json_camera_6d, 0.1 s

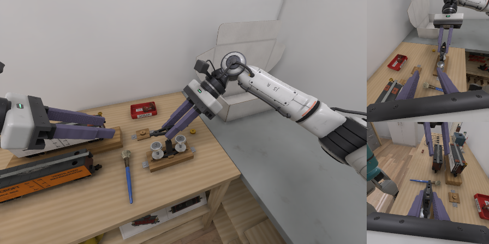R -46 27 441, -70 68 23, -37 -61 70, 27. L -211 13 375, 56 13 82, 69 48 -54, 56. Base. Camera 452, 0 -75 -67
{"right": {"position": [-0.046, 0.027, 0.441], "rotation": [-0.614, -0.405, -0.677, -0.368, -0.613, 0.700], "gripper": 0.027}, "left": {"position": [-0.211, 0.013, 0.375], "rotation": [0.462, -0.869, -0.176, 0.690, 0.477, -0.544], "gripper": 0.056}, "base": [0.000, 0.000, 0.000]}

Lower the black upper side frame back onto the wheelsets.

{"right": {"position": [-0.053, 0.040, 0.449], "rotation": [-0.613, -0.407, -0.678, -0.366, -0.614, 0.700], "gripper": 0.000}, "left": {"position": [-0.222, 0.012, 0.371], "rotation": [0.458, -0.871, -0.176, 0.693, 0.474, -0.542], "gripper": 0.056}, "base": [0.000, 0.000, 0.000]}
